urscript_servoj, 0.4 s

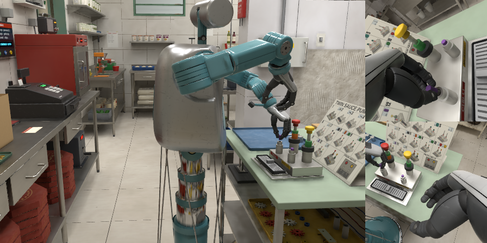R joints 96 107 -73 134 -63 77 -145, 258 -323 334, -35 43 -83, 94 13 -33, 40, tips 15 19 125, 21 74 125, 4 74 125. L joints 73 26 -93 119 34 -70 57, 392 -9 131, 6 4 -100, -74 67 -1, 4, tips 15 -36 124, 24 -58 125, 7 -54 126. Torso joints 402. Base. Camera -53 -1414 529, 1 97 -23, 100 -1 0
servoj([1.6808, 1.8704, -1.2730, 2.3395, -1.0932, 1.3499, -2.5352]) # right
rq_move(148) # right
set_thumb([0.015, 0.019, 0.125]) # right
set_index([0.021, 0.074, 0.125]) # right
set_middle([0.004, 0.074, 0.125]) # right
servoj([1.2693, 0.4453, -1.6165, 2.0812, 0.6017, -1.2165, 0.9947]) # left
rq_move(244) # left
set_thumb([0.015, -0.036, 0.124]) # left
set_index([0.024, -0.058, 0.125]) # left
set_middle([0.007, -0.054, 0.126]) # left
set_torso([0.402])
set_base([0.000, 0.000, 0.0000])

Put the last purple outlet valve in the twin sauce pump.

set_middle([0.004, 0.074, 0.124]) # right
servoj([1.2515, 0.4339, -1.6331, 2.0677, 0.5649, -1.2213, 0.9974]) # left
rq_move(255) # left
set_thumb([0.015, -0.041, 0.123]) # left
set_index([0.023, -0.054, 0.124]) # left
set_middle([0.007, -0.053, 0.126]) # left
set_base([0.000, 0.000, -0.0001])
